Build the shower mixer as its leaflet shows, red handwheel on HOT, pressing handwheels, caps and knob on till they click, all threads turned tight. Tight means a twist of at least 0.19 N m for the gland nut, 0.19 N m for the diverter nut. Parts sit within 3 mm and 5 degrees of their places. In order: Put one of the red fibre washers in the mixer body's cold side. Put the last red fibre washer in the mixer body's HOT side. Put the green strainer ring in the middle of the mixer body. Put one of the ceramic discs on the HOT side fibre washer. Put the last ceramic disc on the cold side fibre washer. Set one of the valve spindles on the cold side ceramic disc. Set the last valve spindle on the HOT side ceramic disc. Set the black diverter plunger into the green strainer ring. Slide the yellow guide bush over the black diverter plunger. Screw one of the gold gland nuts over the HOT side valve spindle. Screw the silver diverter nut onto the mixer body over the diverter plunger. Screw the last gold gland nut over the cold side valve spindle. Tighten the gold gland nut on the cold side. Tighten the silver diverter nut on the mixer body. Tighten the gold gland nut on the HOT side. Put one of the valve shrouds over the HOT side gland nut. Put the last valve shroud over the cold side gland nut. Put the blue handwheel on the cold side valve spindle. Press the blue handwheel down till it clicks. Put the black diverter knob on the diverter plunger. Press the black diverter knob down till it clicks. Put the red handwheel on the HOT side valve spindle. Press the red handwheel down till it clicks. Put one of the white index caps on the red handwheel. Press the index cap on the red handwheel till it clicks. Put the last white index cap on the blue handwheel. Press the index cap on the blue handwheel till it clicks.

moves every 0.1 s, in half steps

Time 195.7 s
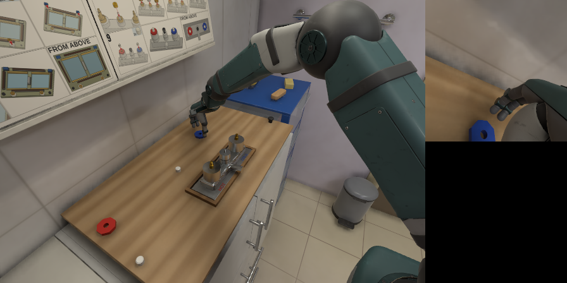C538 R486618419499600502450498587058t515510625i524583625m507583625e542522329

R498532503
R499518502
hold
hold
Rt500505500i500495500m500495500
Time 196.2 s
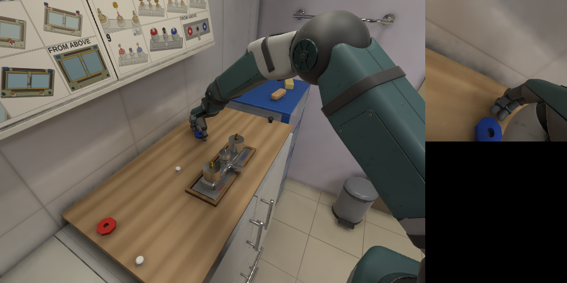C538 R485622420499600502450498587058t515510625i524583625m507583625e541524330

hold
Ri500495500m500495500
Rt500504500i500495500m500495500
Rt500504500i500495500m500495500
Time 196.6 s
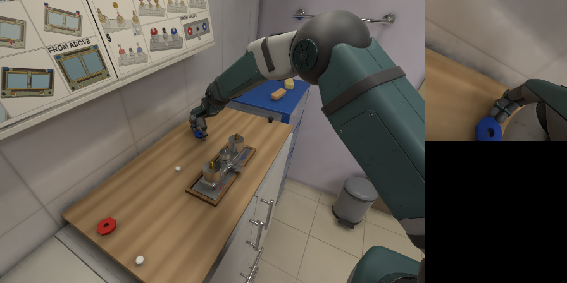C538 R485622420499600502450498587049t515514625i524577625m507578625e541524330

R500502500t500504500i500495500m500495500
Rt500505500i500495500m500495500
Ri500495500m500495500
Rt500501500i500494500m500495500
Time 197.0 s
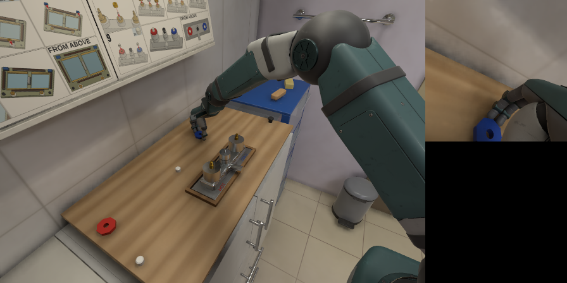C538 R485622420499600502450498587041t515515625i524571626m507572626e541524330

Rt500502500i500499500m500499500
Rt500510498i499497499m500497498
Rt501518497i499494498m500494497
Rt501523496i498491498m499491497
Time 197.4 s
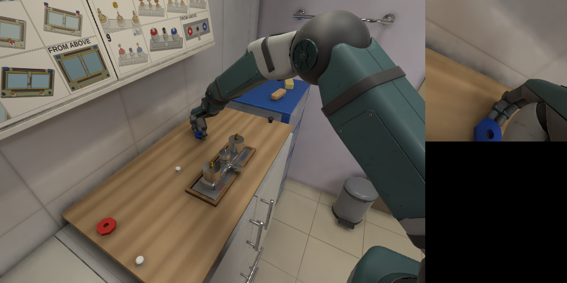C538 R485622420499600502450498587039t515517624i524570625m507571625e541524330

hold
Rt501522496i499490498m499490497
Rm500489497
hold
